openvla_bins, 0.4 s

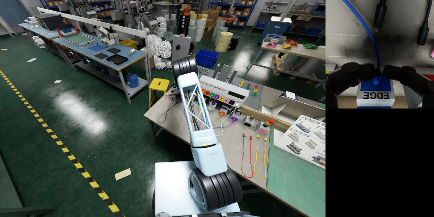R 196 -130 1244, 12 40 91, -85 -43 30, 10, tips 0 -18 157, 30 119 162, 0 16 160, -30 120 161. Base. Camera 901, 0 -65 -76

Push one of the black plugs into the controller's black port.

119 129 111 125 129 130 24 128 128 128 128 130 126 128 129 128 128 131 126 128 128 128
